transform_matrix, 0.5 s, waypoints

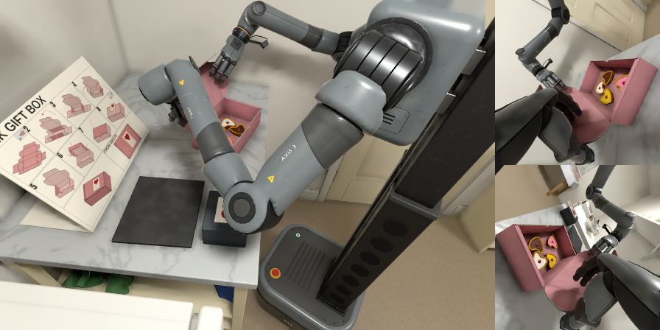R 597 -86 158, 41 28 -87, -40 91 10, 61, tips 16 0 124, 26 77 125, 6 78 125, -16 83 121. L 558 160 155, 48 -15 -87, 10 99 -12, 59, tips 16 -3 124, 26 -78 125, 6 -78 125, -17 -93 121. Base. Camera 33 660 646, 35 -61 -71, -84 -55 6
right matrix: -0.820 -0.399 0.411 0.597 -0.303 0.911 0.280 -0.086 -0.486 0.105 -0.868 0.158; gripper: 0.061; thumb: 0.016 0.000 0.124; index: 0.026 0.077 0.125; middle: 0.006 0.078 0.125; ring: -0.016 0.083 0.121
left matrix: -0.874 0.097 0.476 0.558 0.029 0.988 -0.149 0.160 -0.485 -0.117 -0.867 0.155; gripper: 0.059; thumb: 0.016 -0.003 0.124; index: 0.026 -0.078 0.125; middle: 0.006 -0.078 0.125; ring: -0.017 -0.093 0.121
base: 0.000 0.000 0.000

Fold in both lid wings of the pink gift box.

right matrix: -0.863 -0.177 0.472 0.586 -0.153 0.984 0.090 -0.078 -0.481 0.006 -0.877 0.163; gripper: 0.007; thumb: 0.018 0.039 0.119; index: 0.024 0.056 0.121; middle: 0.006 0.063 0.122; ring: -0.016 0.076 0.121
left matrix: -0.871 -0.133 0.474 0.551 -0.124 0.991 0.050 0.149 -0.476 -0.015 -0.879 0.160; gripper: 0.001; thumb: 0.019 -0.043 0.117; index: 0.024 -0.055 0.120; middle: 0.006 -0.061 0.122; ring: -0.016 -0.086 0.121
